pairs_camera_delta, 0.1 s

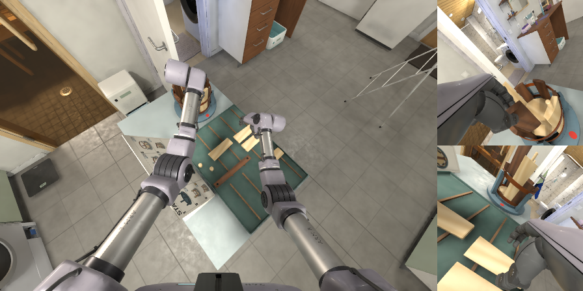R 160 -94 879, -1 36 93, -64 -72 27, 64, tips 15 7 124, 24 86 125, 5 86 126, -11 40 66, -27 38 59. L -148 -287 724, -2 26 96, 21 95 -25, 10, tips 15 -33 124, 21 -58 125, 5 -58 125, -12 -43 55, -28 -40 50. Base. Head 0 69. Camera 856, 0 -36 -93

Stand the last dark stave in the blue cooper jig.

R: position x=+1 y=+1 z=+0 rotation rx=-0.3 ry=+0.3 rz=-0.1 grip=+1 thumb thumb_x=+0 thumb_y=+0 thumb_z=+0 index index_x=+0 index_y=+0 index_z=+0 middle middle_x=+0 middle_y=+0 middle_z=+0 ring ring_x=+0 ring_y=+0 ring_z=+0 little little_x=+0 little_y=+0 little_z=+0 | L: position x=+1 y=+16 z=+32 rotation rx=-1.0 ry=+0.5 rz=-0.2 grip=-10 thumb thumb_x=+0 thumb_y=-12 thumb_z=-3 index index_x=+0 index_y=+6 index_z=-2 middle middle_x=+0 middle_y=+6 middle_z=-2 ring ring_x=+0 ring_y=+0 ring_z=+0 little little_x=+0 little_y=+0 little_z=+0 | base forward=+0 left=+0 turn_left=+0.0
